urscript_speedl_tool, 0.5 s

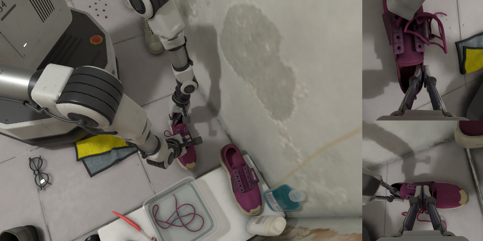R 66 833 286, 42 76 50, 37 36 -86, 2. L 12 882 381, -21 93 -31, -95 -26 -15, 4. Camera 947, 5 91 40, 100 -5 0

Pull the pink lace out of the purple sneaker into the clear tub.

speedl(in_tool([-0.032, 0.005, -0.001, 0.00, 0.00, 0.00]), a=5) # right
rq_move(255) # right
speedl(in_tool([0.000, 0.000, 0.000, 0.00, 0.00, 0.00]), a=5) # left
rq_move(254) # left
